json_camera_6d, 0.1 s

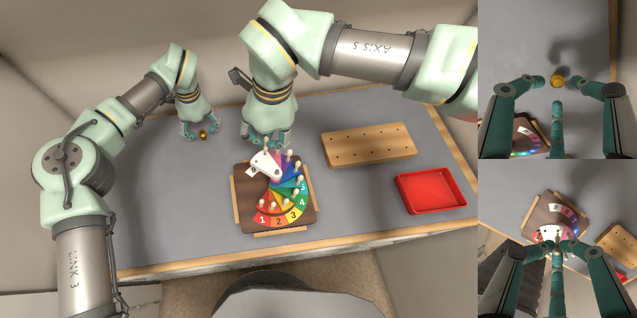R 58 -42 517, 5 43 90, 98 -21 5, 7, tips 0 -12 146, 10 5 146, -9 5 146. L -114 -93 732, 5 43 90, -35 -84 42, 44, tips 0 30 146, 26 -15 146, -26 -15 146. Base. Camera 683, -5 -43 -90
{"right": {"position": [0.058, -0.042, 0.517], "rotation": [-0.210, -0.877, 0.433, 0.977, -0.210, 0.048], "gripper": 0.007, "thumb": [0.000, -0.012, 0.146], "index": [0.010, 0.005, 0.146], "middle": [-0.009, 0.005, 0.146]}, "left": {"position": [-0.114, -0.093, 0.732], "rotation": [-0.937, 0.334, -0.105, -0.346, -0.840, 0.418], "gripper": 0.044, "thumb": [0.000, 0.030, 0.146], "index": [0.026, -0.015, 0.146], "middle": [-0.026, -0.015, 0.146]}, "base": [0.000, 0.000, 0.000]}

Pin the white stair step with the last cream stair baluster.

{"right": {"position": [0.058, -0.042, 0.524], "rotation": [-0.209, -0.872, 0.442, 0.977, -0.203, 0.063], "gripper": 0.000, "thumb": [0.000, 0.000, 0.140], "index": [-0.005, -0.004, 0.137], "middle": [0.006, -0.002, 0.137]}, "left": {"position": [-0.114, -0.090, 0.739], "rotation": [-0.937, 0.334, -0.106, -0.346, -0.840, 0.418], "gripper": 0.037, "thumb": [0.000, 0.025, 0.145], "index": [0.019, -0.012, 0.144], "middle": [-0.020, -0.012, 0.144]}, "base": [0.000, 0.000, 0.000]}
